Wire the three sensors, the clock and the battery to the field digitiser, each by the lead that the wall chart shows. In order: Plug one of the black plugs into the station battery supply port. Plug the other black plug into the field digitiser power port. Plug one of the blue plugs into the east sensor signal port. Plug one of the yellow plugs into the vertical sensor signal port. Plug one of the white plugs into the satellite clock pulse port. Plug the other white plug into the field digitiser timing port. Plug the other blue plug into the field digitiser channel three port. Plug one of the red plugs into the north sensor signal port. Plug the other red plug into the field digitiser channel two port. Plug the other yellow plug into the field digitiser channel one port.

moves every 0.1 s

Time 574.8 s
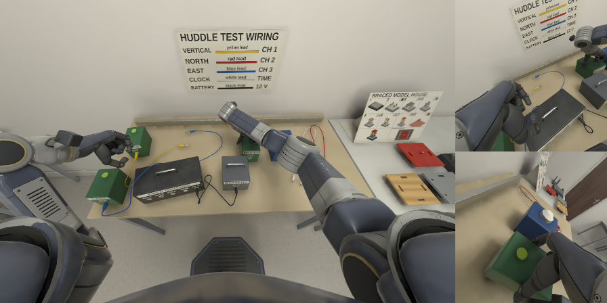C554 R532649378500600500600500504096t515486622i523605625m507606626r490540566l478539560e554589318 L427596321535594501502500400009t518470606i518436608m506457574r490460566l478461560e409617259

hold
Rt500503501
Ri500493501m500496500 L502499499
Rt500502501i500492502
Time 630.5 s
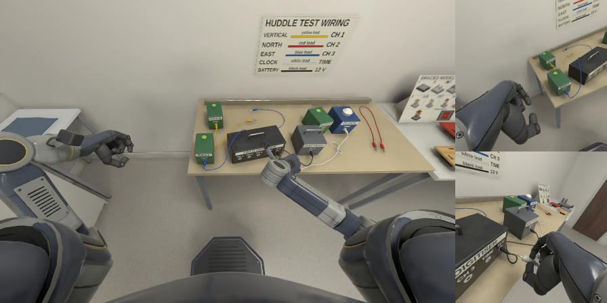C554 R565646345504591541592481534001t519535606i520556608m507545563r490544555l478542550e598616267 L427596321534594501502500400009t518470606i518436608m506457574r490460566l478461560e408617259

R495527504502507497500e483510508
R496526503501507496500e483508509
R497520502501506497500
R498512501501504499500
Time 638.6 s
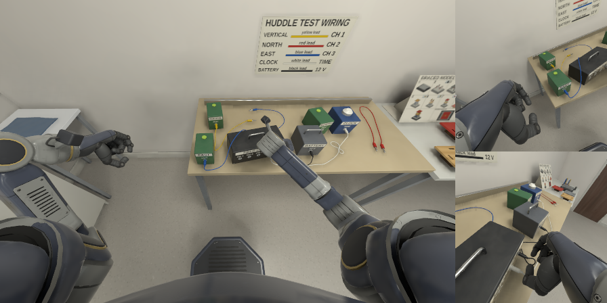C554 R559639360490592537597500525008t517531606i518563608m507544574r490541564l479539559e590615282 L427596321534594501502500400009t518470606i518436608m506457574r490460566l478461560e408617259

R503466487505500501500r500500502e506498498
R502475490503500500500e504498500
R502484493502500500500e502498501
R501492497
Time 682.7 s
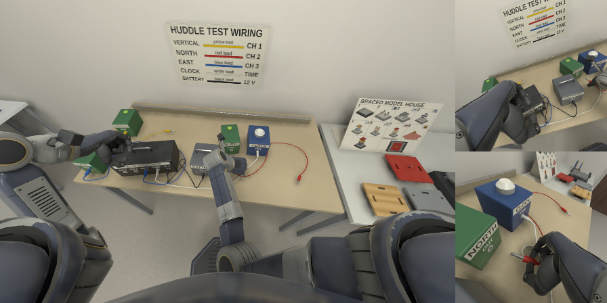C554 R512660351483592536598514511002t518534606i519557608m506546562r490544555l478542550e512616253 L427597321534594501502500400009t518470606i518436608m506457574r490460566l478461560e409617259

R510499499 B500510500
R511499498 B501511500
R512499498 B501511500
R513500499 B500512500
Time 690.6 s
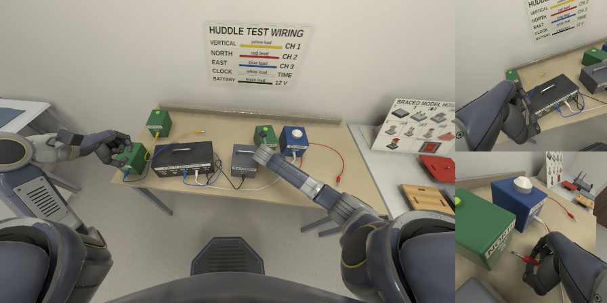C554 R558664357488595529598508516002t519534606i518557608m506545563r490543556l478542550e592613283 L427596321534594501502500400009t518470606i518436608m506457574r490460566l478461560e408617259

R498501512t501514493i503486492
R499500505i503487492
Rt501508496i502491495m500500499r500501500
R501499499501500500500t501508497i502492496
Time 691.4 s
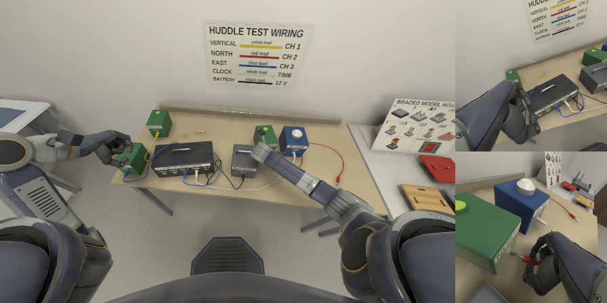C554 R558665361490595531599506513002t519534607i520557608m506545562r490544556l478542550e590612286 L427596321534594501502500400009t518470606i518436608m506457574r490460566l478461560e408617259

R500500501
R500499502
R500499503
R500500503
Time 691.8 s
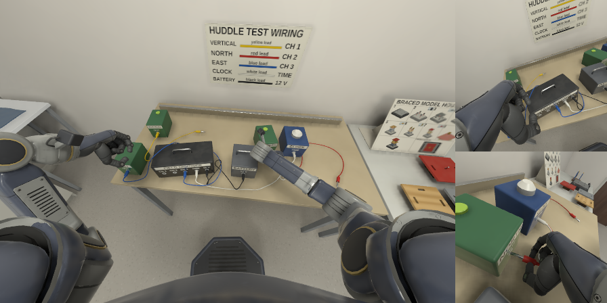C554 R557665362490594531599506512002t519534607i520557608m506545562r490544556l478542550e589612287 L427596321534594501502500400009t518470606i518436608m506457574r490460566l478461560e408617259

R500500503
R500499504
hold
hold
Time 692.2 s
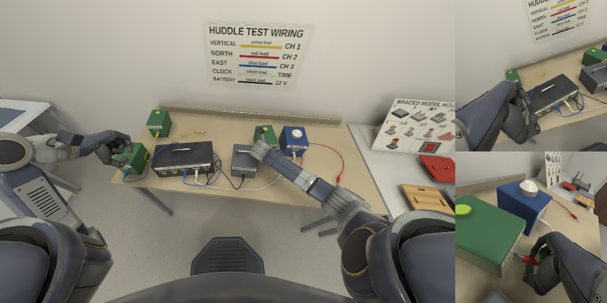C554 R557665364490594531599506512002t519534607i520557608m506545562r490544556l478542550e589612288 L427596321534594501502500400009t518470606i518436608m506457574r490460566l478461560e408617259

hold
R500499503
R499499508
R499499508
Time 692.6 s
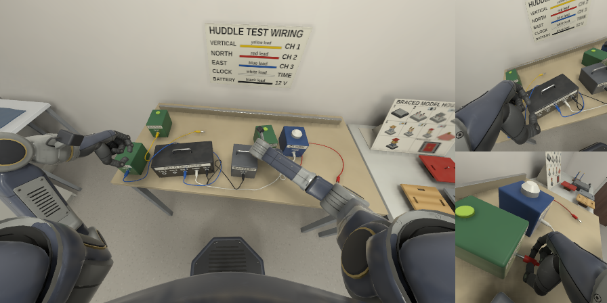C554 R557665366490595531599506512002t518534606i520557608m506545562r490544556l478542550e588611290 L427596321534594501502500400009t518470606i518436608m506457574r490460566l478461560e408617260

R499499508501500500500t502510495i501490494m500500501
R499500508t502512494i501488493
R499499508t503514493i502487492
R499499509t503516492i502485491
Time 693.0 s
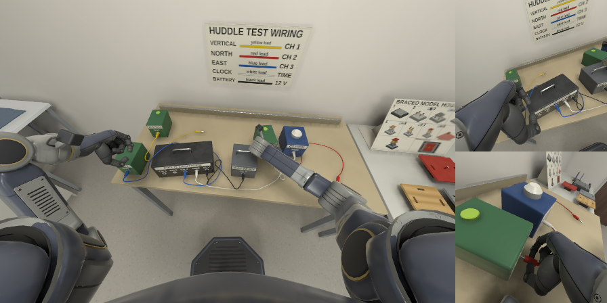C554 R556665368490594531599506512001t517534606i519557608m506545563r490544556l478542550e587611292 L427596321534594501502500400009t518470606i518436608m506457574r490460566l478461560e408617260

R499499511t503517491i501483489
R500499511t505518490
R500499510e499494508
R499499507i503483489
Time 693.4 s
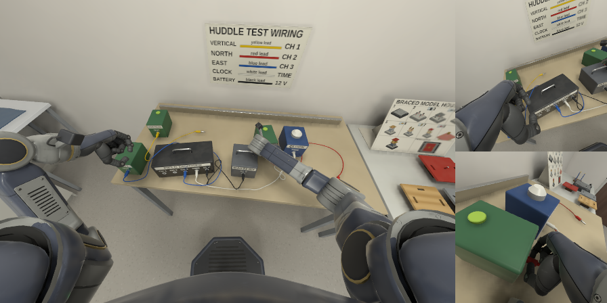C554 R556665371490594531599506512001t517535605i519557608m506545563r490544556l478542550e586609294 L427596321534594501502500400009t518470606i518436608m506457574r490460566l478461560e408617260

hold
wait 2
R500499505
R499499506
R499499507
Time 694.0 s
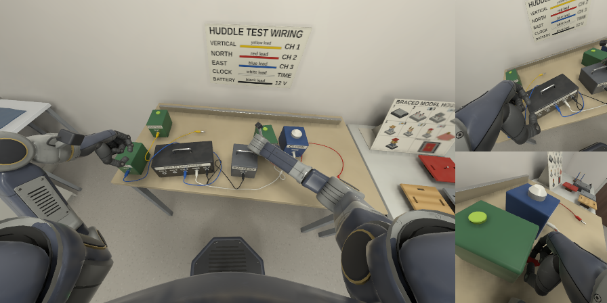C554 R556665372490594532599506512001t517535605i519557608m506545563r490544556l478542550e586609295 L427596321534594501502500400009t518470606i518436608m506457574r490460566l478461560e408617260

R499499508
hold
hold
hold
hold
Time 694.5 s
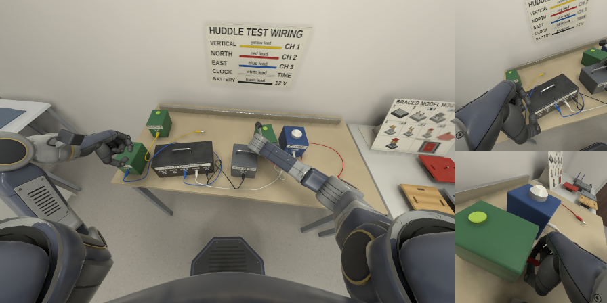C554 R556665372490594532599506512001t517535605i519557608m506545563r490544556l478542550e585609295 L427596321534594501502500400009t518470606i518436608m506457574r490460566l478461560e408617260

R500499500
R501499496
hold
R500499497t504516492i503485490
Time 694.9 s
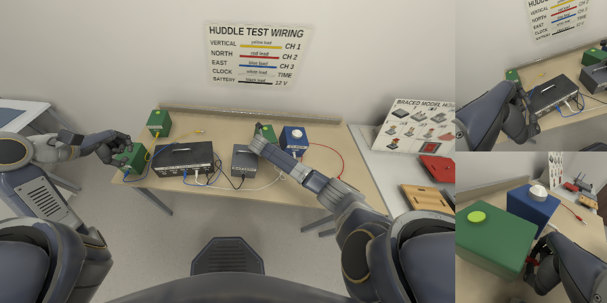C554 R556665371490594532599506512001t518535606i519557608m506545563r490544556l478542550e586609293 L427596321534594501502500400009t518470606i518436608m506457574r490460566l478461560e408617259

Rt503513494i502487492
Rt503509497i502491495m500501499
Rt502506498i501494497m500500499
R500499500t500502499i499497498m500499500
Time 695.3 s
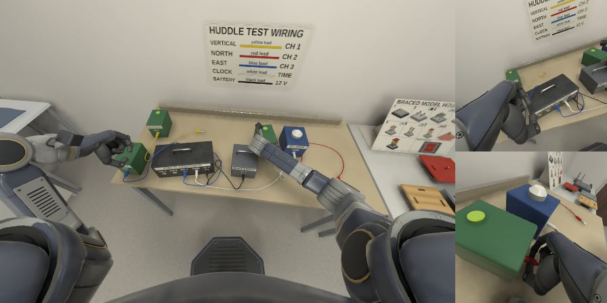C554 R556665370490594532599506512002t519534606i520557608m506545562r490544556l478542550e586609293 L427596321534594501502500400009t518470606i518436608m506457574r490460566l478461560e408617259

R500499501t499500499i499500499m500499501
R500500500501500499500t499498499i499502499
Rt500496501i499502499
R501499499500500500500t500495501i499503499
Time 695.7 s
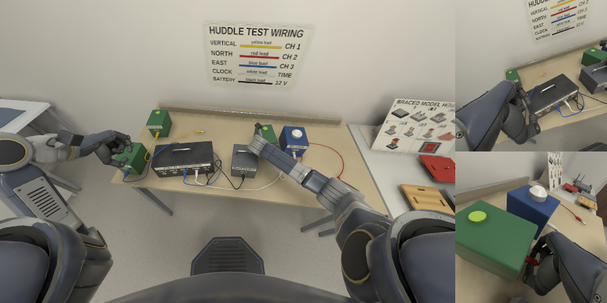C554 R556665371491594532599505512005t518532606i519559608m506544563r490544556l478542550e586609293 L427596321534594501502500400009t518470606i518436608m506457574r490460566l478461560e408617259

R501498499t500496500i499506500m500499505r500498504l500498503
R501493499t500500499i500504500m500498507r500499503l501497504
R501488499i500502500m500498507r500498506l500498504
R501484498m500500506r500499503l501499505
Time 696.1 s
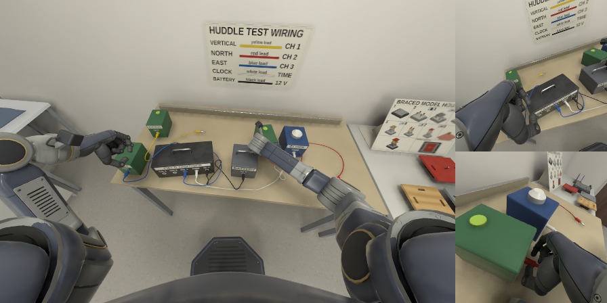C554 R556662371491594532599506512009t518529606i518564607m506542569r490542559l478540554e586609294 L427596321534594501502500400009t518470606i518436608m506457574r490460566l478461560e408617259

R501481496501500500500t499500500m500501504e506495502
R502476492502500499500m500501503r500498503l501499504e508495501
R502469488503500498500r500498503l500500502e509496498
R501461485504500498500r500499503l500500502e509495498
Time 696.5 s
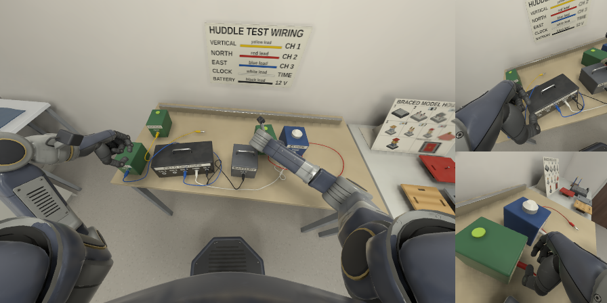C554 R557651368492593535599504512009t517530606i518564607m506543574r490540564l479539559e590607293 L427596321534594501502500400009t518470606i518436608m506457574r490460566l478461560e408617259

R501456483504500498500e510494500
R501459484504500498500r500501501e508494501
R501466486504500499500r500501501e506494502
R501475490503501499500
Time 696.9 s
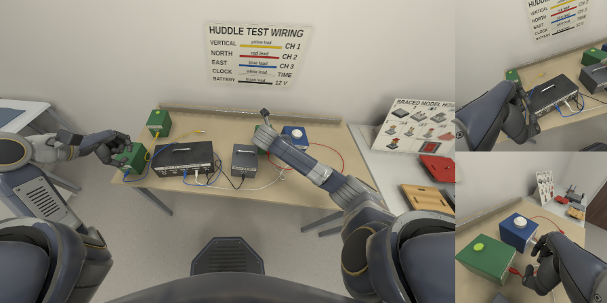C554 R557633362494591541599501513009t517530606i518564607m506543574r490540565l479539560e594604293 L427596321534594501502500400009t518470606i518436608m506457574r490460566l478461560e408617259

R501484494
R500492497
hold
hold
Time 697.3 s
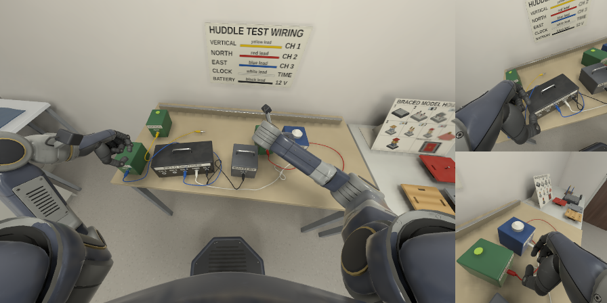C554 R557628360495591542599500512009t517530606i518564607m506543574r490540566l479539560e594603294 L427596321534594501502500400009t518470606i518436608m506457574r490460566l478461560e408617259

hold
R501499499 B499498500
B498491499
B496481498
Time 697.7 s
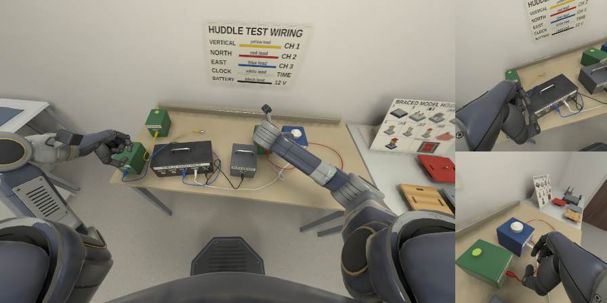C554 R558628360496591542599499512009t517530606i518564607m506543574r490540566l479539560e595603294 L428596321535594501502500400009t518470606i518436608m506457574r490460566l478461560e409617259

B494471498
B491461497
B489453496
R502500498 B488448495
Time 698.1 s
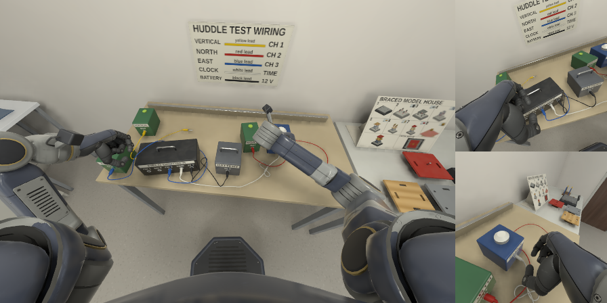C554 R558628360495591542599500512009t517530606i518564607m506543574r490540566l479539560e595603293 L428596320535594501502500400009t518470606i518436608m506457574r490460566l478461560e409617259

B487443495
B486439495
B486437495
B485436495
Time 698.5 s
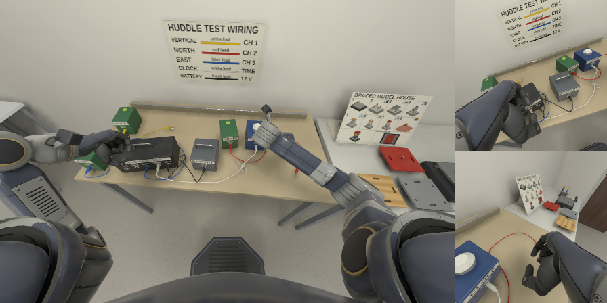C554 R557628360495591542599500512009t517530606i518564607m506543574r490540566l479539560e591603295 L427596321535594501502500400009t518470606i518436608m506457574r490460566l478461560e404617260

B485437495
B486440495
B488445495
B489450496
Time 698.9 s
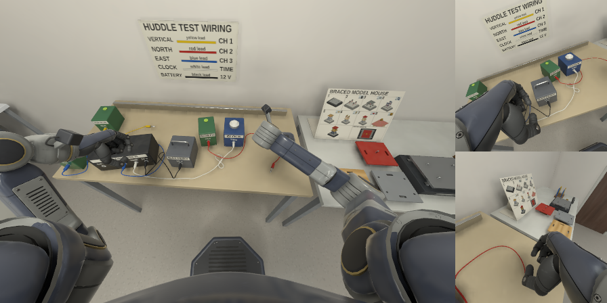C554 R557628360495591542599500512009t517530606i518564607m506543574r490540566l479539560e590603295 L427596321534594501502500400009t518470606i518436608m506457574r490460566l478461560e404617260

B490457496
B492465497
B494475498
B496484499
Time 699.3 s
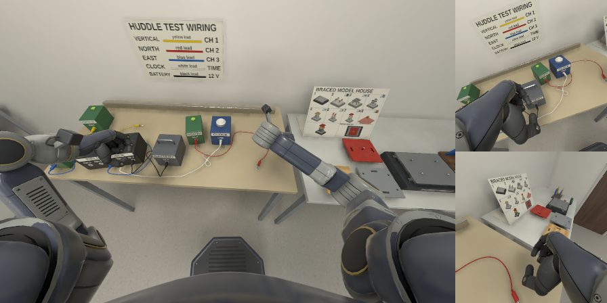C554 R556629360495591542599500512009t517530606i518564607m506543574r490540566l479539560e592603294 L427596321534594501502500400009t518470606i518436608m506457574r490460566l478461560e405617260

hold
hold
hold
hold
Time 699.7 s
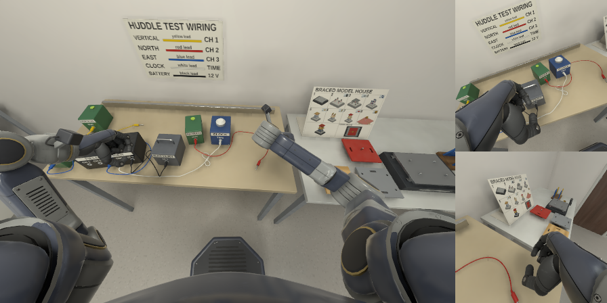C554 R557628360495591542599500512009t517530606i518564607m506543574r490540566l479539560e595603294 L427596321535594501502500400009t518470606i518436608m506457574r490460566l478461560e409617259

hold
hold
R501502499500496500500t500498500i499503500
R499504500500490500500
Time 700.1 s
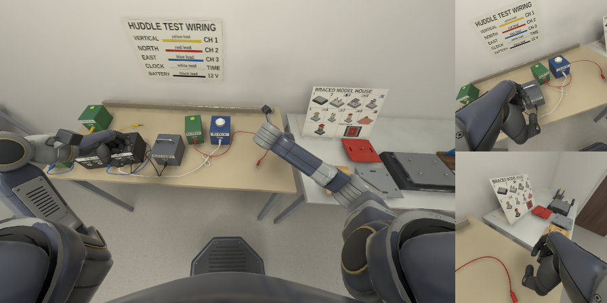C554 R557629360494591542599500514010t517529606i518565607m506543574r490540566l479539560e594603293 L427596321534594501502500400009t518470606i518436608m506457574r490460566l478461560e408617259

R498507501500484500500
R498509501500479500500e519498482
R499511502500475500500e523495478
R499512502500472500500e524493475
